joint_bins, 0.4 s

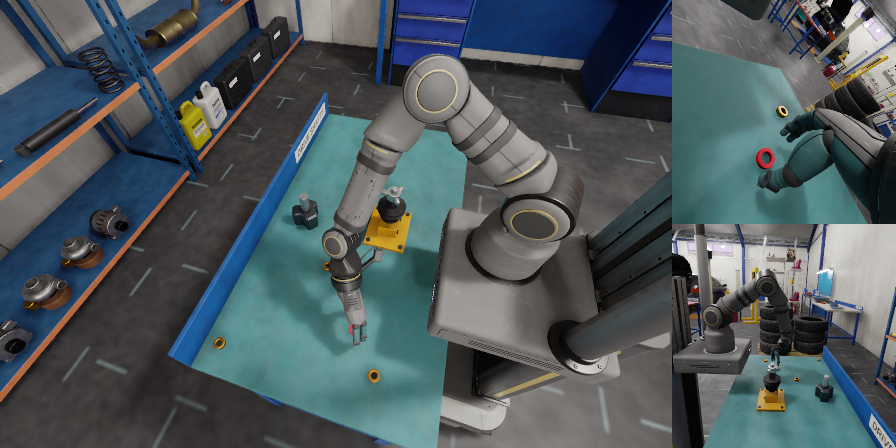R joints 15 49 33 119 23 30 -127, 318 185 42, -1 0 -100, -45 90 0, 58, tips 12 4 104, 18 75 106, 3 75 105. Torso joints 580. Base. Camera 266 417 747, 21 -55 -81, -95 -31 -4

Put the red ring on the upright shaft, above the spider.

128 128 128 127 127 130 128 184 128 128 128 128 128 128 128 128 128 128 128 128 128
